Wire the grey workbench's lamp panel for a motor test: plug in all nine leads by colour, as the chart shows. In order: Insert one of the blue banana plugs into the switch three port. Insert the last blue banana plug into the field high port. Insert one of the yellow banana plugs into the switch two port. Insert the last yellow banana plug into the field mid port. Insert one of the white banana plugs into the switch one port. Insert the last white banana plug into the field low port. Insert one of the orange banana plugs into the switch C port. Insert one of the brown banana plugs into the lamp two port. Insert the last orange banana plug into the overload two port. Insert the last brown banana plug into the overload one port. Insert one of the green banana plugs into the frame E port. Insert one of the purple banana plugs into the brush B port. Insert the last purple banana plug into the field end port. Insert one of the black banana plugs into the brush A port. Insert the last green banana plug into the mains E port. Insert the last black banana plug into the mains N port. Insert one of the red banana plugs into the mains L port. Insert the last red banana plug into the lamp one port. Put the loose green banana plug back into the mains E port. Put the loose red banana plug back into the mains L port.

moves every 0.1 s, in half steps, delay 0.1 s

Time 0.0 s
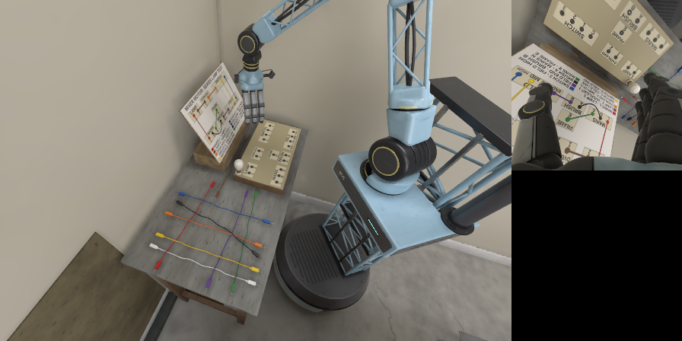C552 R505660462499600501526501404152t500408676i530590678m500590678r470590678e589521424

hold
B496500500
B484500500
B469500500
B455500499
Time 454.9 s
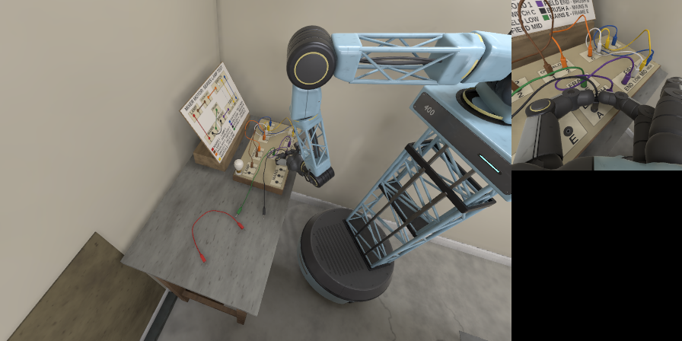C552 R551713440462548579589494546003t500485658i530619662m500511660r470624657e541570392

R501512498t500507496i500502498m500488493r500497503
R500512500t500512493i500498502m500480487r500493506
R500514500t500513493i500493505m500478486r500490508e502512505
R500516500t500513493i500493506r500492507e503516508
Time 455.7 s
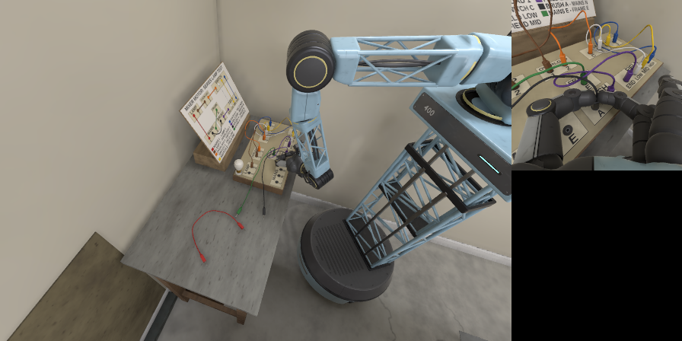C552 R551716440462548579589495546000t500487656i530607670m500510660r470608670e541573393

Ri500493504
hold
R500508500
Ri500497501
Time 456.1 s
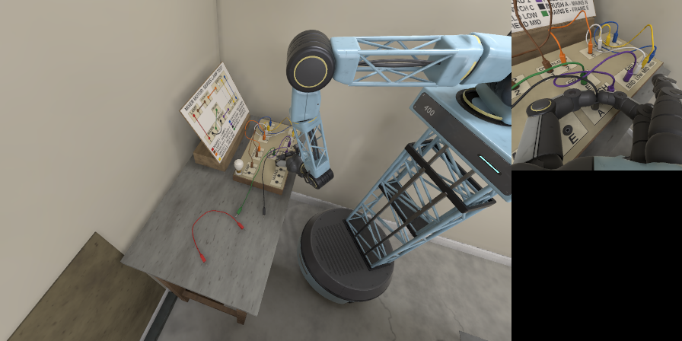C552 R551716440462548579589495546000t500487656i530599675m500510660r470604673e541572393

Rr500505496
Rt500507496i500505497m500485490
Rt500497500i500516490m500500497r500514490
Rt500490501i500520487m500510500r500522483
R500506500t500489502i500518487m500512501
Rt500488503i500513490m500512501r500513489
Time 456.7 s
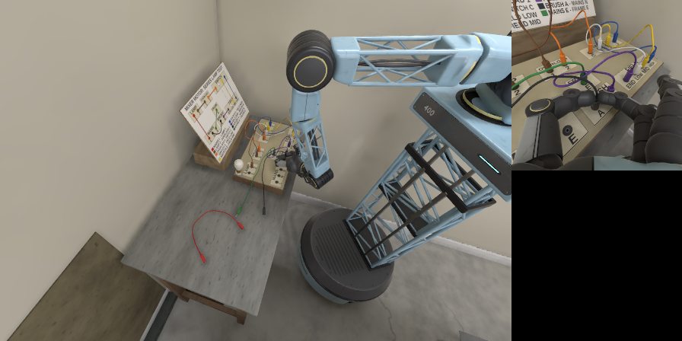C552 R552716440462549579589495546009t500482656i530615665m500515659r470616665e541573393

Rt500494502m500506501r500505496
Rt500498500m500501500r500505496
Rt500501500
R500498500r500502498
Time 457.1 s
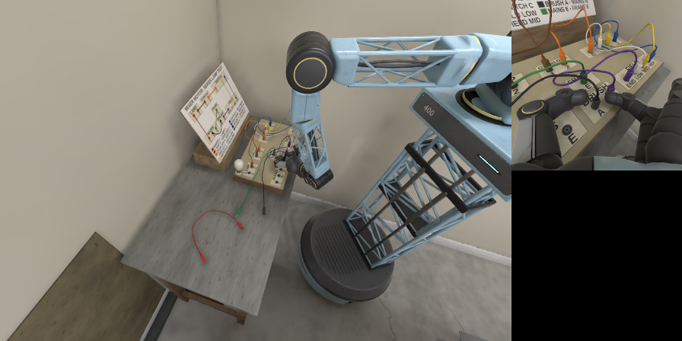C552 R551716440462548579589494546025t500475658i530625657m500523660r470624658e541573393

R501496498
R502494496
R505490491
R508486484
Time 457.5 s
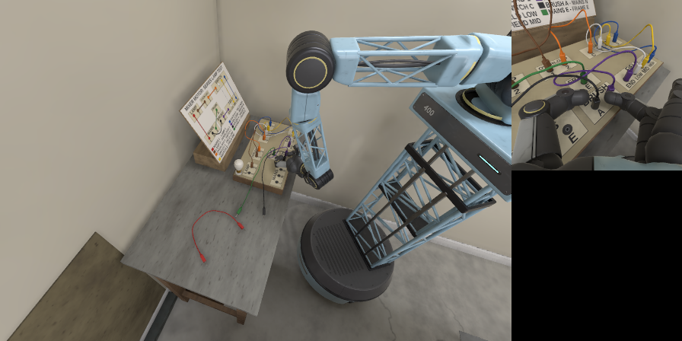C552 R552715439462548579589494546023t500476658i530625657m500522660r470623659e541572392

R513482475
R519474463e496482485
R522464453
R515460445496504500500
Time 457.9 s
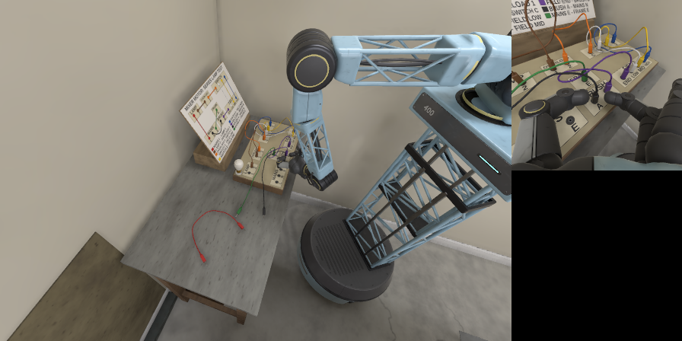C552 R555711433462549579589494546023t500476658i530625657m500522660r470623659e540568388

R505462442490508497500e496444489
R487476442480514490500e503426517
R468490444471522486500e508412542
R445504445461528485500e515406564
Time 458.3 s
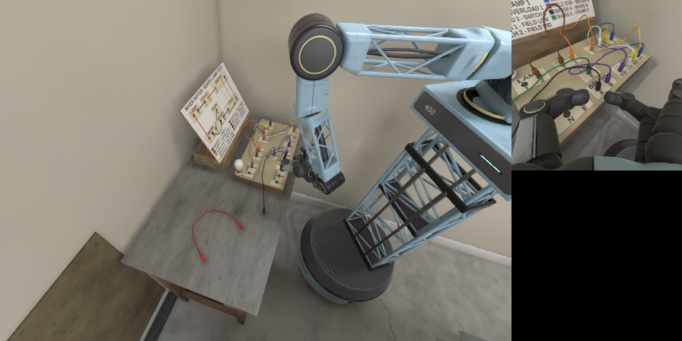C552 R555705422470557576591494540023t500476658i530625657m500522660r470623659e541555390

R432512443454532485500e522416581
R425516444449534485500e527432592
R425518444445536488500e531452599
R422518445445534493500e532472601
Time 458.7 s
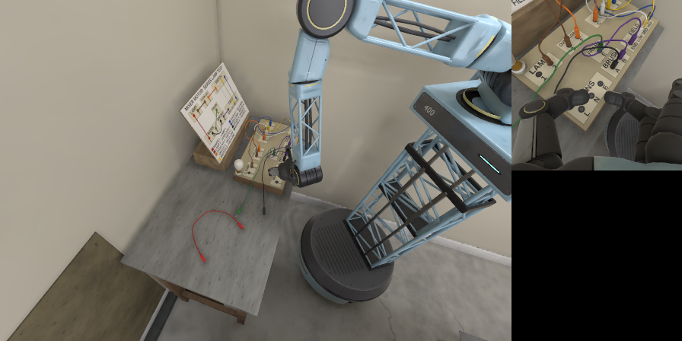C552 R543707409493580560598493521023t500476658i530625657m500522660r470623659e545541406

R425520444445534494500e534490605
R425520444444534496500e537512608
R424518446444536501500e542530616
R424518446444536505500e546550617
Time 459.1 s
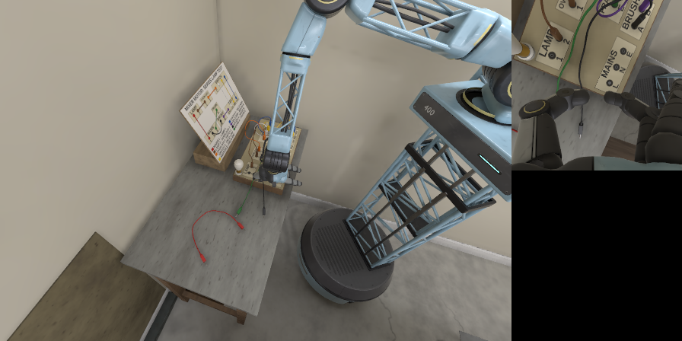C552 R529711396508596527600492499023t500476658i530625657m500522660r470623659e551543426

R426520447445536508500e550570615
R426520447445534510500e556582611
R426520447446534513500
R428522448449536517500
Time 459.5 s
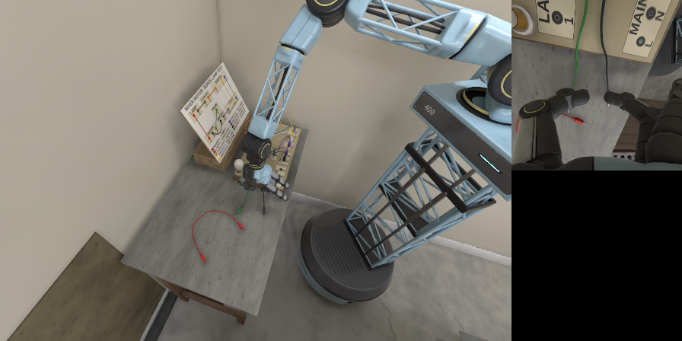C552 R514715383507599490597491478023t500476658i530625657m500522660r470623659e560558446

R432522452453534519500
R444524460461528516500
R459522470469522513500
R475520483481514511500
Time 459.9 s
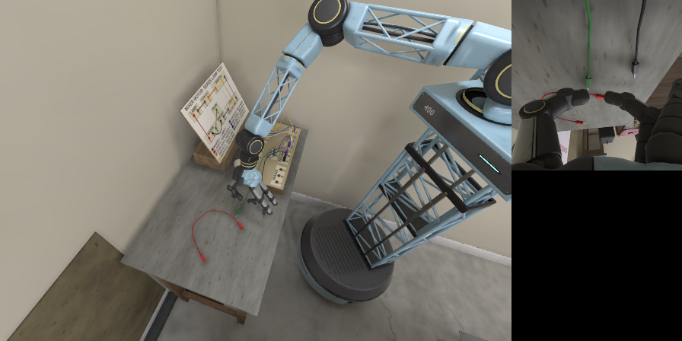C552 R501719373493592461591490460023t500476658i530625657m500522660r470623659e568576457

R488516494
R496510498496502504500
hold
hold
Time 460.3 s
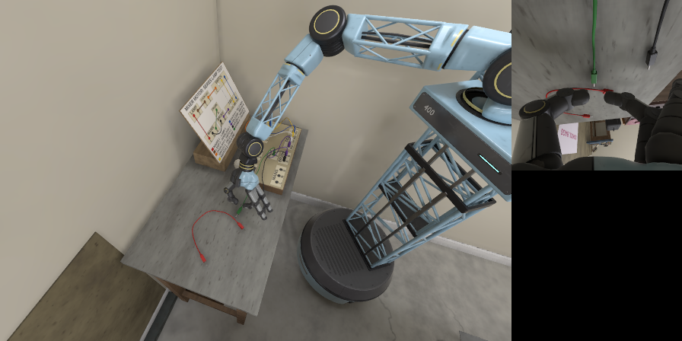C552 R499721371488589456590490457023t500476658i530625657m500522660r470623659e570580458

hold
R500500500
hold
hold
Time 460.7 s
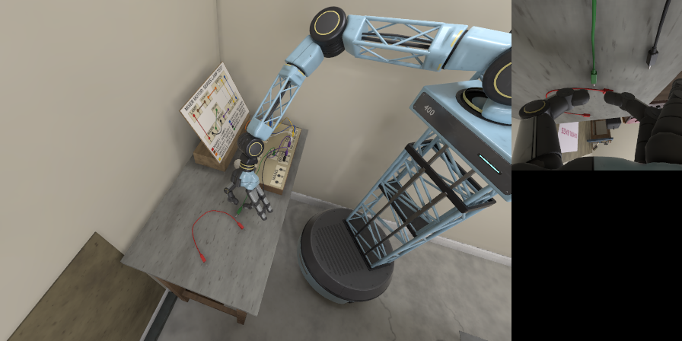C552 R499721371488589456590491457023t500476658i530625657m500522660r470623659e570580459

R500510500
R500524500
R501540498
R499546497e501544489
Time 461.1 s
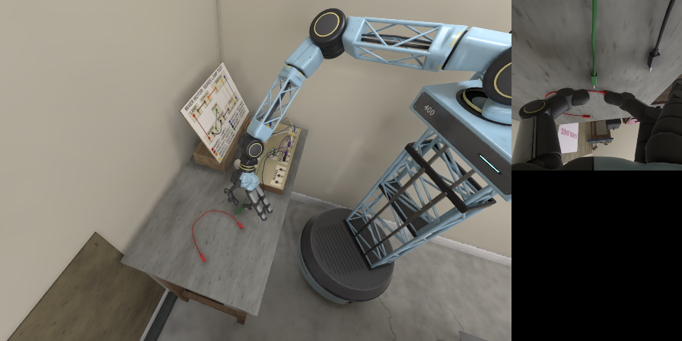C552 R499724371488589456590491457023t500476658i530625657m500522660r470623659e570584458

R502544496e503542490
R500532500e502530492
R500520500e497518492
R500512500e496512494
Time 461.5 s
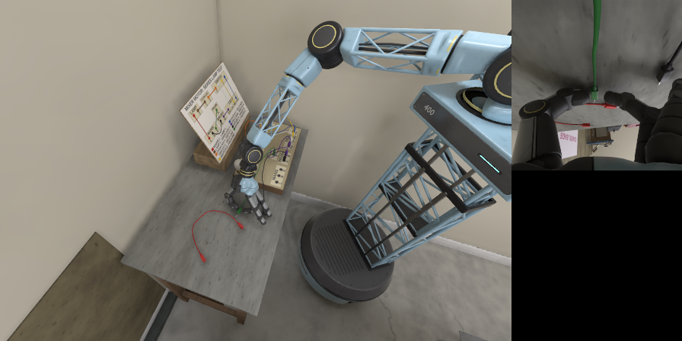C552 R499732371488589456590490457023t500476658i530625657m500522660r470623659e571591456

R501510498e499506497
R503508499e499506497
Re499508497
Rt500498502
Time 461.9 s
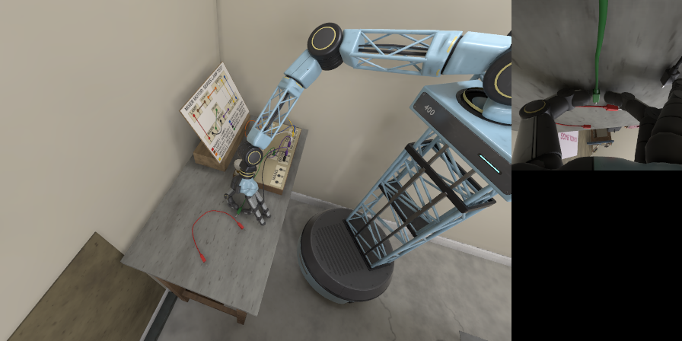C552 R499733371487589456590491457021t500477656i530625657m500522660r470623659e571590456

Rt500498503
Rt500497503
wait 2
Rt500501502m500497500r500502498
R503508499t500503501m500495500
Rm500495500
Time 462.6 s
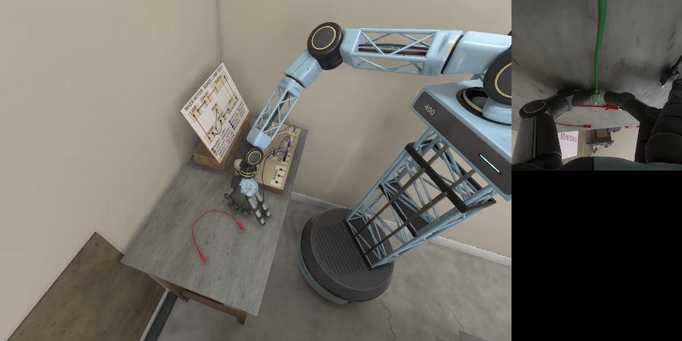C552 R499733371487589456590492457020t500478657i530625657m500521660r470622659e571590456

R505508498499500497500t500503501m500495500
R505508498m500495500
Rt500502501m500495500
Rt500502501m500495500
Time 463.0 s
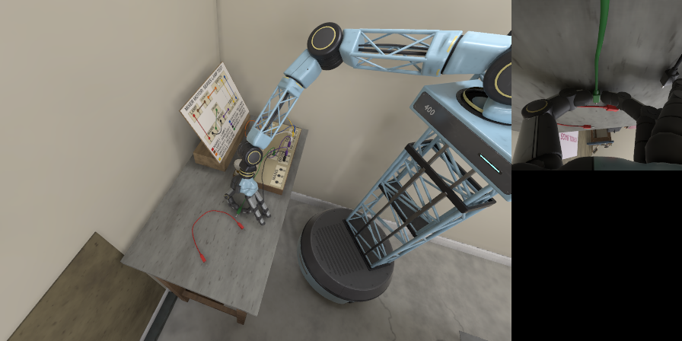C552 R498733371487589456590491457011t500481657i530625657m500515660r470622660e571591456

Rt500499501m500498499
Rt500502499i500496504m500494496r500500499
Rt500505498i500493506m500489493r500496503
Rt500506498i500493506m500488493r500493506
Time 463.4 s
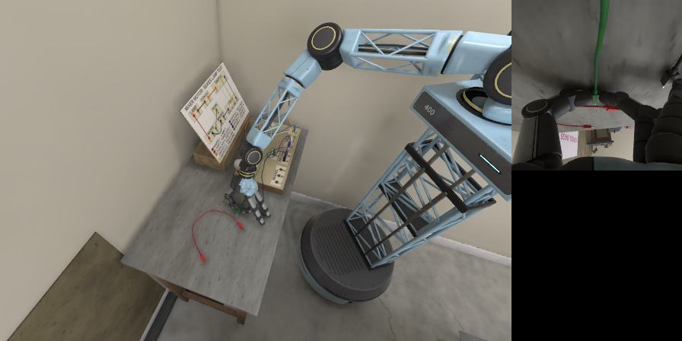C552 R498733371487589456590491457008t500481656i530624658m500513660r470620661e571591456

Rt500507498i500493506m500488494r500493505
Ri500492506r500495503
Ri500492506r500496503
R504506497i500492506r500493504
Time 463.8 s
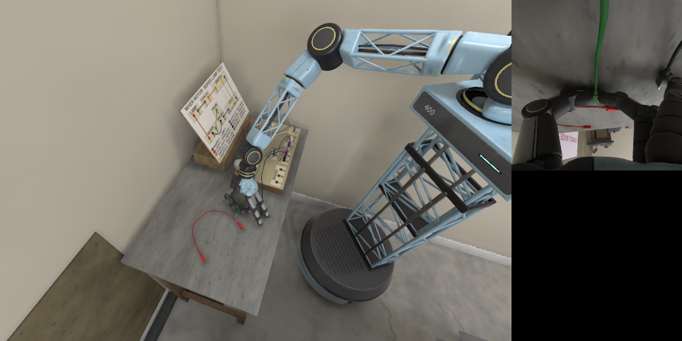C552 R499733371488589456590491457006t500482656i530619662m500511659r470610668e571591456

hold
Ri500492506r500496502
Rr500495503
Rr500494503
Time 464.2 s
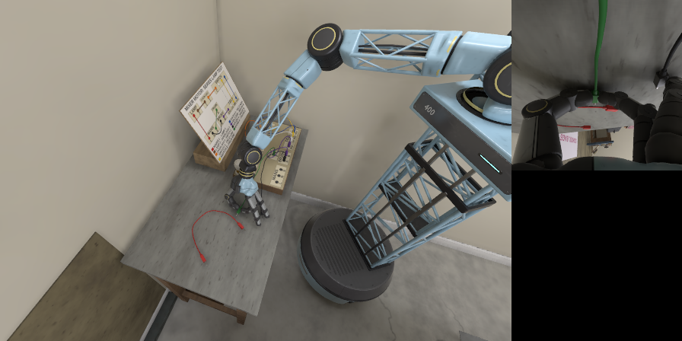C552 R499733371489589456590490457006t500482656i530617663m500511659r470604672e571591456

R501506498
R501504498
R501498498i500492506r500497501
R501486498
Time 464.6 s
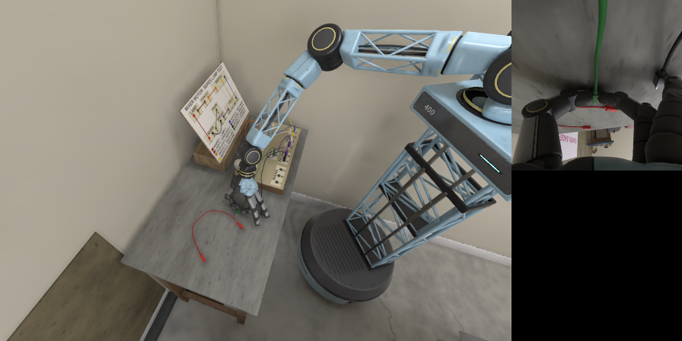C552 R499733371489589456590489457006t500482656i530617664m500512659r470598675e571591456

R499470497i500492506r500497501
R498458499
R500452500t500504499i500497502m500492496r500498501
R502462501t500502500m500496498
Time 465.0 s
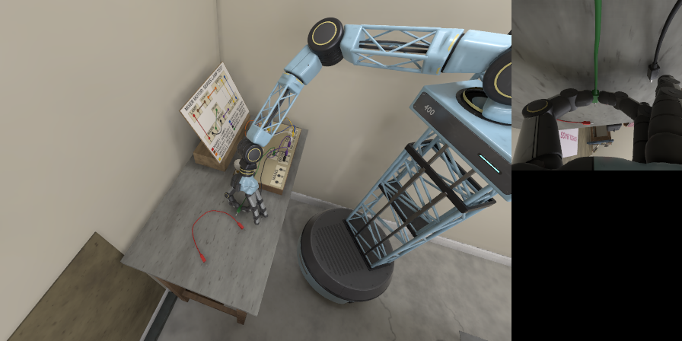C552 R499726371488589456590490456006t500482656i530609670m500512660r470595676e570584457

hold
Rt500503499
hold
hold
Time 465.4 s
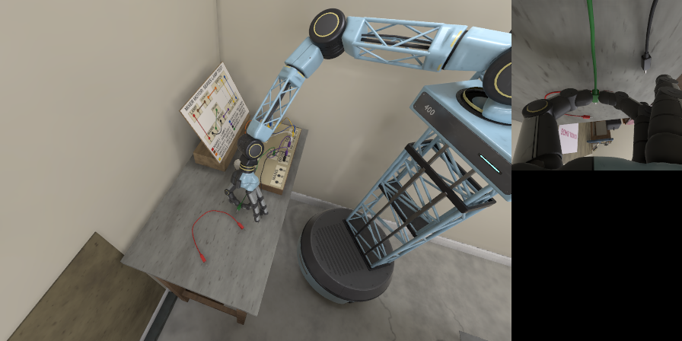C552 R499723371488589456590490457008t500481657i530607671m500512660r470594677e570581458

hold
R504492504505496498500
R512484513512492495500
R522468522521484493500i500499500m500494497e472430479
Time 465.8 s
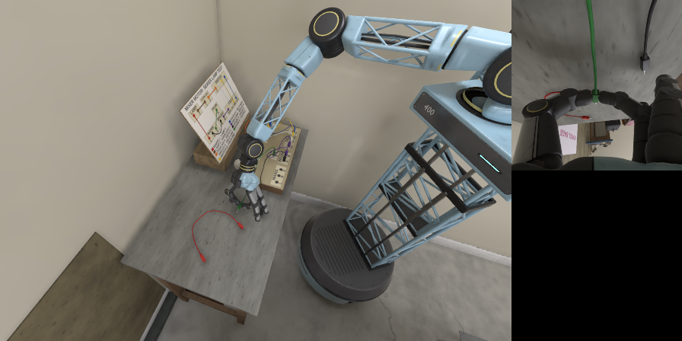C552 R500722372490591459591491459008t500482657i530607671m500512660r470594677e568578457

R536456531530478489500m500495497e469412473
R545442540538472488500t500504498i500498501m500494497r500501500
R549436545545468487500t500505497i500495502m500492496e457382443
R552432549549466487500t500506497i500495503m500490495e455380426
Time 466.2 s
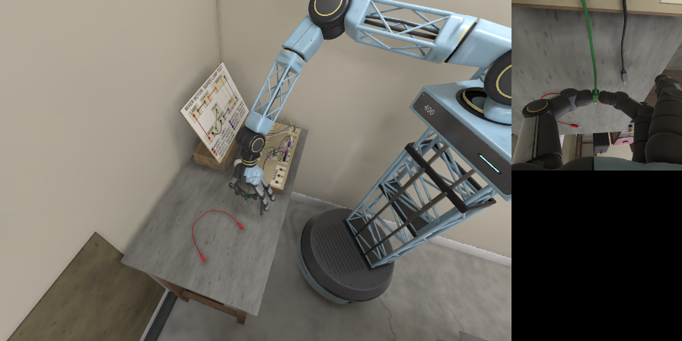C552 R509711380501598481596494474007t500482657i530605672m500512660r470595677e562557449

R553430549553466489500t500507496i500495502m500489494e458380414
R555430550554466491500i500495502m500488493e464386408
R554428552554466496500m500488494e469394401
R556432553555468498500t500508497i500495502m500487494e473408399
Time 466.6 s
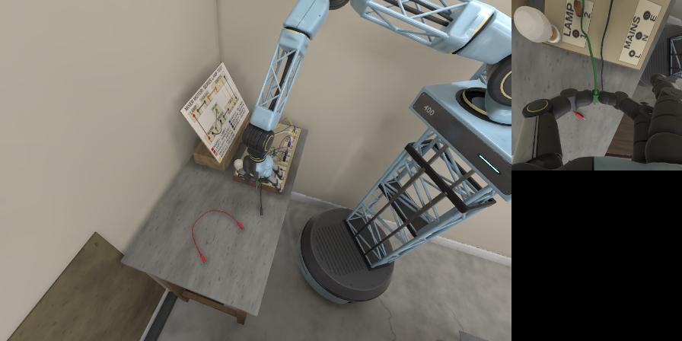C552 R520698392505598518600496495006t500482656i530598675m500512660r470595677e556534432

R558438554554468500500e475426398
R560458555555468503500e473458399
R561482556555468506500e466494400
R563512557554470509500e457540404
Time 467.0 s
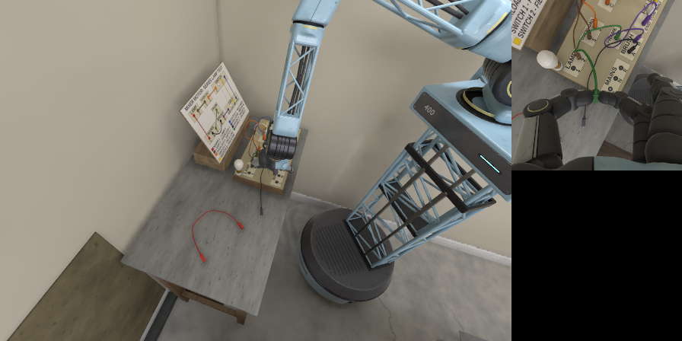C552 R531689405493586551599498517006t500483657i530595676m500512660r470595677e551523414

R562534558552470513500e452580409
R561548556551470515500e451612415
R557552551547472517500e457630418
R550552543541476516500e467638427
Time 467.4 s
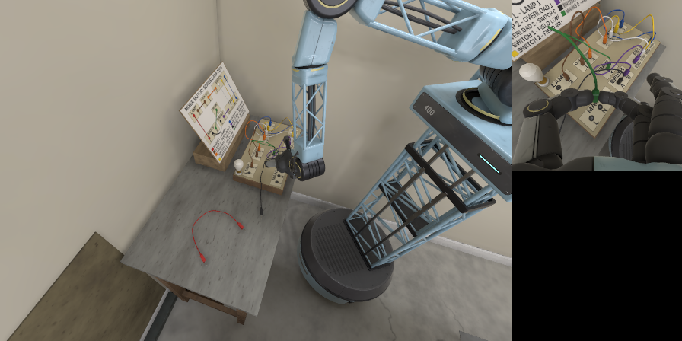C552 R542696417473564572593499536006t500483657i530594676m500512661r470595677e543542397

R542554537533480514500e479632444
R530550524521486511500
R518546513512492506500
R509534505507498504500
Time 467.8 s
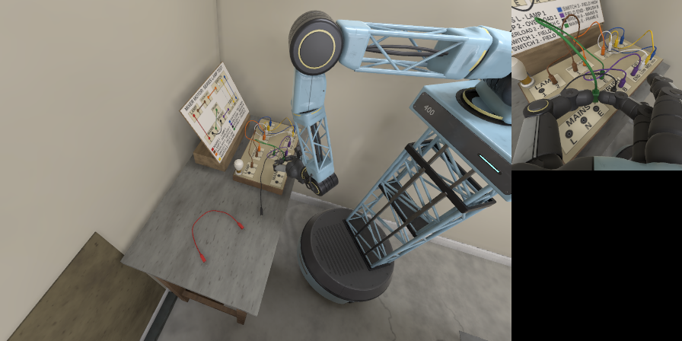C552 R548706423460549578589500545006t500483657i530594676m500512661r470595677e540564389

R504522502t500506496m500490494
R502510501t500504498m500494497
Rt500503498
Rm500494497
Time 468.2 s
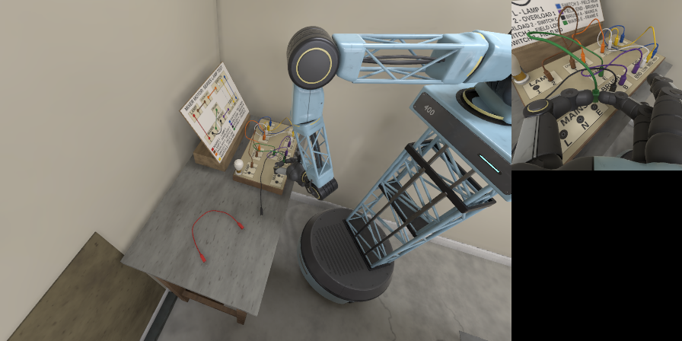C552 R548709423460547578589500545007t500482657i530594676m500512661r470595677e540568388

hold
hold
R501508498
R499518497503498499500e501522498
R499522497
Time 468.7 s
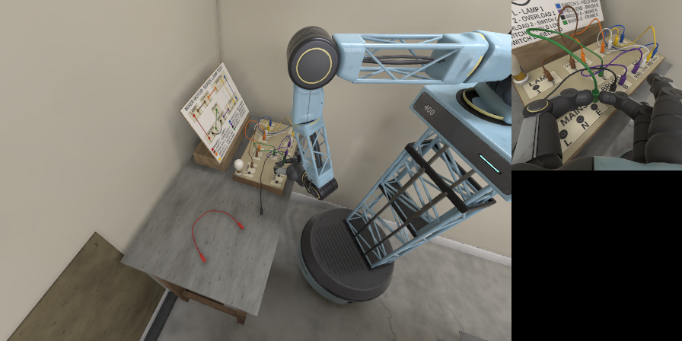C552 R548710423460547578589500545007t500482657i530594676m500512661r470595677e540570387

R498520499504500500500
R499516502
R499514502
R499510502
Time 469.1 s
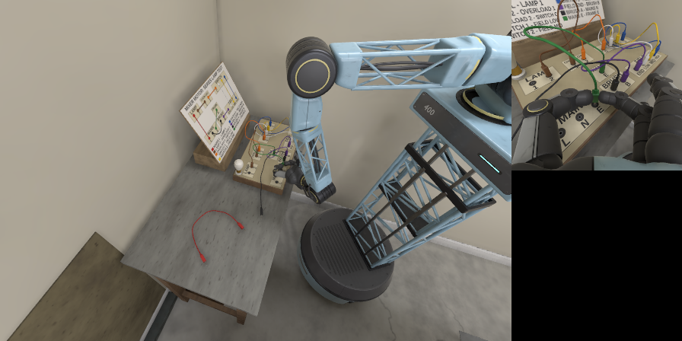C552 R548714423460545579589499546007t500482657i530594676m500512661r470595677e541574386

R500508500
hold
R501502498
hold
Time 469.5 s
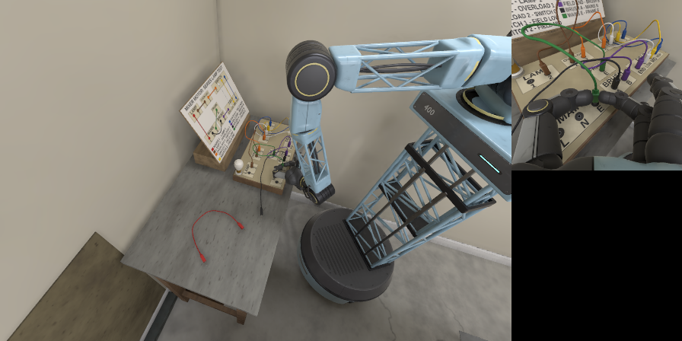C552 R548715423460545579589499546007t500482657i530594676m500512661r470595677e541575386

hold
hold
R500504500
R501508498
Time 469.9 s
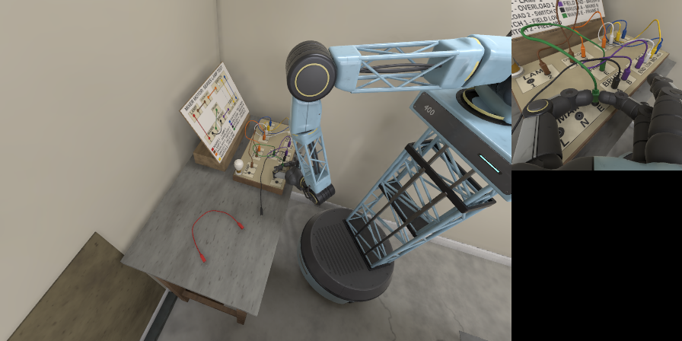C552 R548715423460545579589499546007t500482657i530594676m500512661r470595677e541575386

R501512498
R501512498t500505498m500493496e502512505
Rm500491496
Rt500506497m500491495
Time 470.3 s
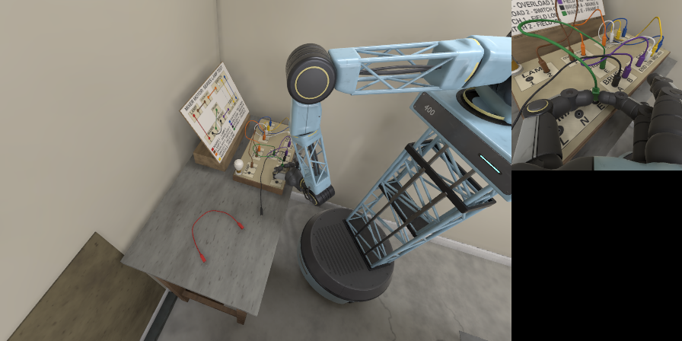C552 R548717423460545579589499546005t500483657i530594676m500511660r470595677e541577386

R500502500m500490495
Rt500507496m500489494
Rm500490495
Rm500489494
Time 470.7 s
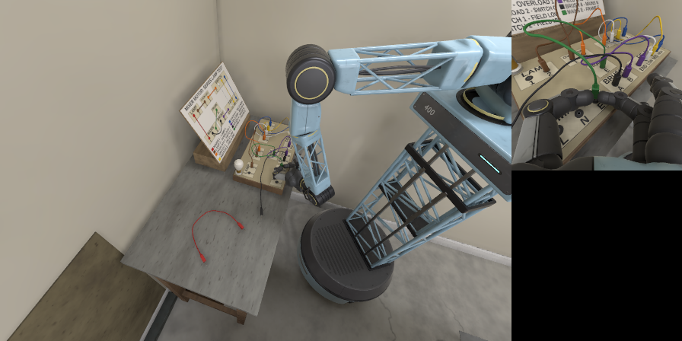C552 R548717423460545579589499546005t500483657i530594676m500511660r470595677e541577386

Rt500508496
Rt500509496m500488494
hold
R502504501
R504506500
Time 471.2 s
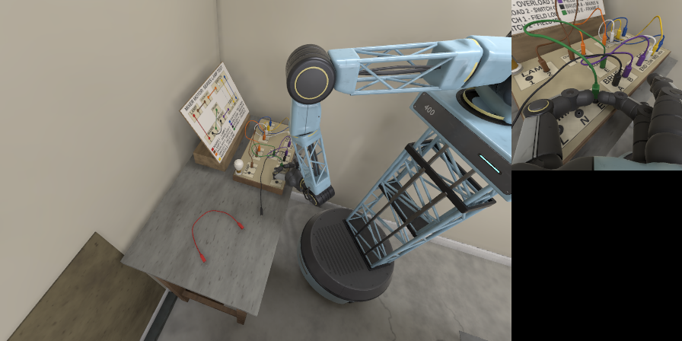C552 R548717423460545579589499546005t500483657i530594676m500511660r470595677e541577386

R504508500
R502508501
R500508500
hold
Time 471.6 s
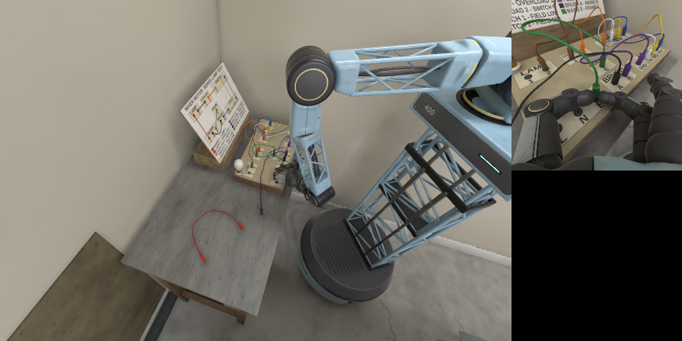C552 R549718423460545579589499546005t500484657i530594676m500511660r470595677e541578386

hold
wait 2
R500500500t500504498m500493497
R500496500t500499500m500499500
R498482504499500497500m500501500
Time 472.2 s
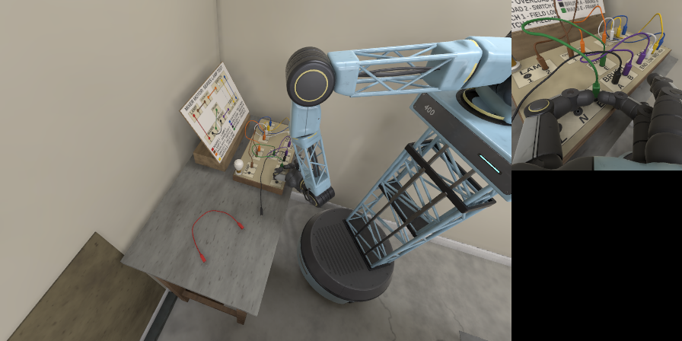C552 R549719422460546579589499546005t500484657i530594676m500511661r470595677e541578386

R495468509499500493500
R491468513497500492500t500499500m500502500e497454519
R489480517497500492500t500498500m500502500e499464520
R491490513t500495500m500505500e501482516
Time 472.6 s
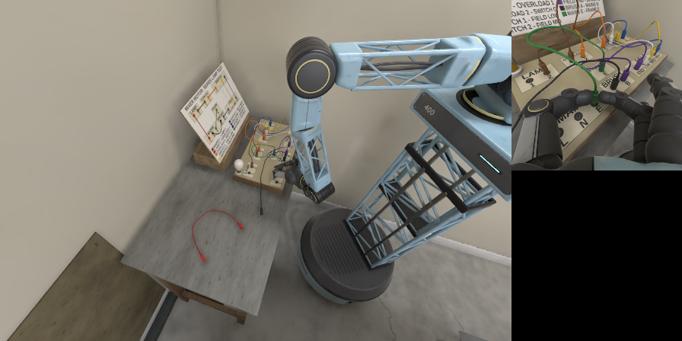C552 R548714424461548579589496546007t500482657i530594676m500513661r470595677e540570388

Rt500496500i500509496m500505500r500508496
Rt500499500i500517491r500517491
Ri500517491r500517490
Ri500516489r500514491
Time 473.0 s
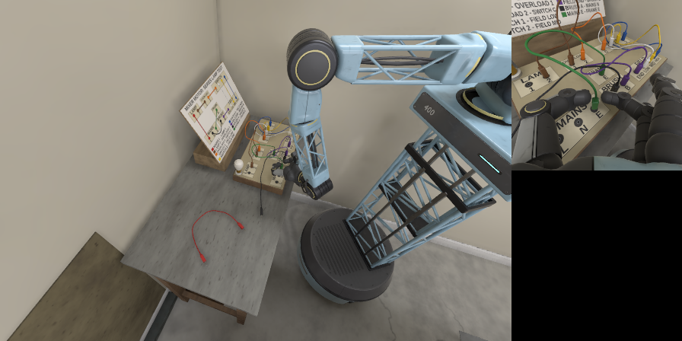C552 R547713425462549579589495546015t500479657i530606671m500518661r470607671e541569389

Ri500514489m500500499r500507495
Ri500511491r500508494
Ri500508494r500505496
Rt500501500i500504497m500498500r500509492
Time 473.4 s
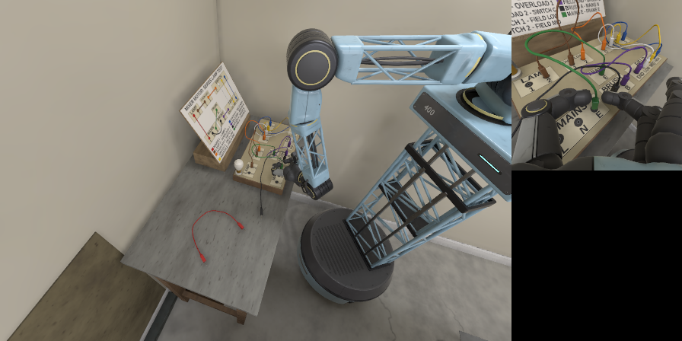C552 R547713425462549579589495546014t500480657i530622659m500518660r470617664e541569389

Rt500505500m500495500
hold
Ri500501499m500495500
Rt500504500m500495500
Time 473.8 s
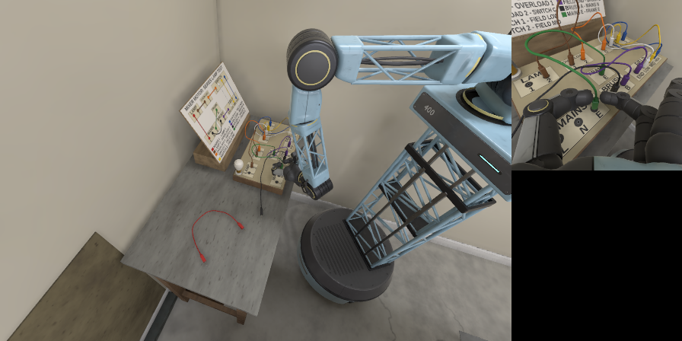C552 R547713425462549579589495546007t500484657i530622659m500513660r470624657e541570389

R500504500m500495500
R500510500t500502499i500502498m500496498r500499501
R501512498t500508495i500499501m500487492r500494505
R501514498t500513492i500495504m500480487r500493506
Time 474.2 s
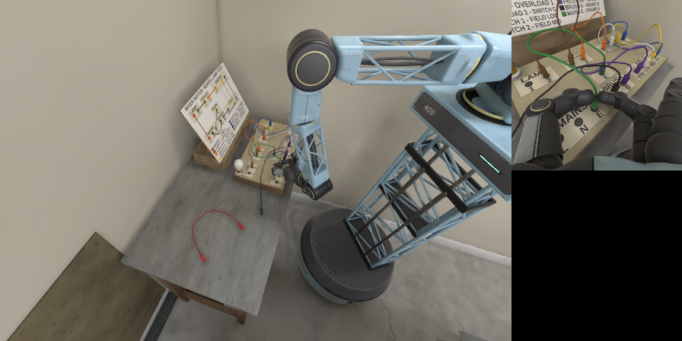C552 R547714425462549579589495546002t500485658i530622659m500510660r470624657e541571389

R500516500t500514492i500492507m500479487r500492506
R502518501i500491507r500492506
Ri500492506r500492506
R500508500i500492505r500492505
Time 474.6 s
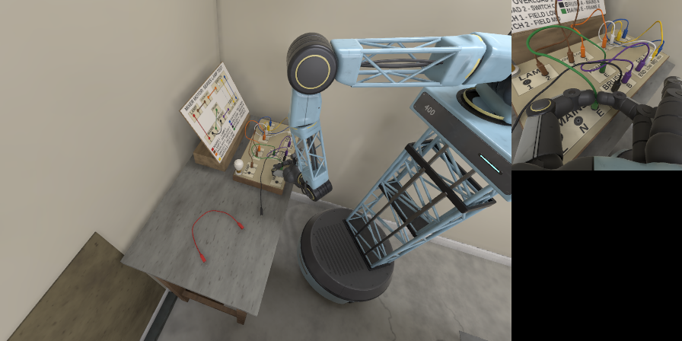C552 R547716425462549579589495546000t500486657i530614666m500509658r470615665e541572388

Ri500494504r500492505
Ri500495503r500492505
Ri500494503r500492505
Rr500492505
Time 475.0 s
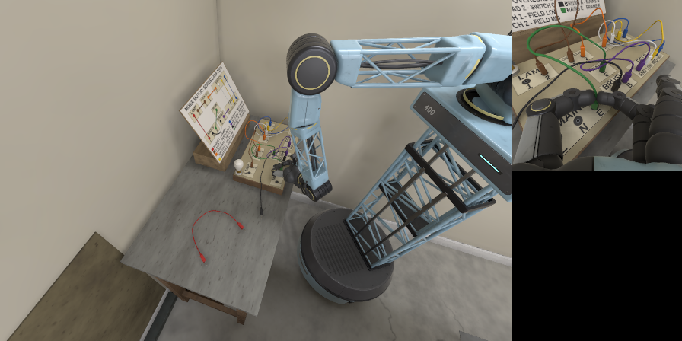C552 R547716425462549579589495546000t500486657i530606671m500509658r470605671e541572388

Ri500495502r500493504
Ri500495503
Ri500495502r500498501
Rt500508495i500503498m500487493r500506496
